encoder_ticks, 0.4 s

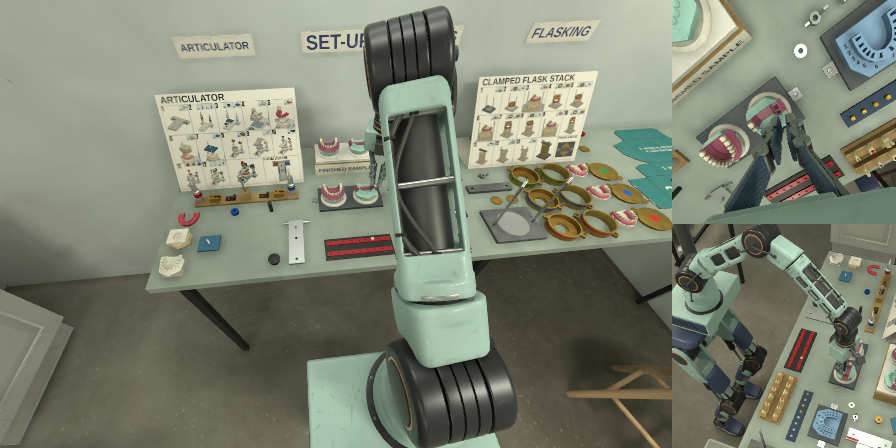R joints -4 47 -18 80 16 56 3, 609 -69 89, -1 1 -100, -36 -93 0, 8. Torso joints 395. Base. Camera -5 127 675, 61 -7 -79, -11 -99 0
1997,2582,1844,2963,2232,2680,2087,8,395,0,0,2048

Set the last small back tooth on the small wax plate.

2014,2612,1865,2911,2218,2689,2022,9,395,0,0,2048
